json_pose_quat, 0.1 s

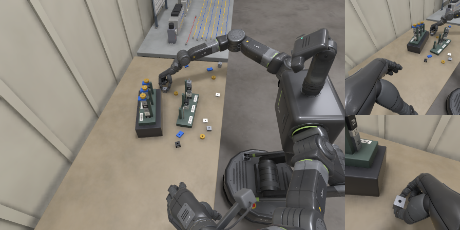R 706 -236 24, 4 42 -91, 100 -10 0, 12, tips 15 26 125, 16 62 126, 6 44 74, -10 40 66, -21 39 60. L 436 484 334, -21 -37 -90, -87 50 0, 96, tips 15 12 123, 21 -106 124, 4 -106 125, -13 -107 122, -28 -104 102. Base. Camera 432 637 871, 17 -61 -77, -98 -18 -8
{"right": {"position": [0.706, -0.236, 0.024], "rotation": [0.146, -0.723, -0.656, -0.159], "gripper": 0.012, "thumb": [0.015, 0.026, 0.125], "index": [0.016, 0.062, 0.126], "middle": [0.006, 0.044, 0.074], "ring": [-0.010, 0.040, 0.066], "little": [-0.021, 0.039, 0.060]}, "left": {"position": [0.436, 0.484, 0.334], "rotation": [0.190, 0.488, -0.845, 0.108], "gripper": 0.096, "thumb": [0.015, 0.012, 0.123], "index": [0.021, -0.106, 0.124], "middle": [0.004, -0.106, 0.125], "ring": [-0.013, -0.107, 0.122], "little": [-0.028, -0.104, 0.102]}, "base": [0.000, 0.000, 0.000]}

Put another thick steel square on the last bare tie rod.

{"right": {"gripper": 0.000, "thumb": [0.016, 0.041, 0.121], "index": [0.018, 0.046, 0.121], "middle": [0.006, 0.044, 0.072], "ring": [-0.010, 0.040, 0.064], "little": [-0.021, 0.039, 0.057]}, "left": {"position": [0.436, 0.484, 0.335]}}
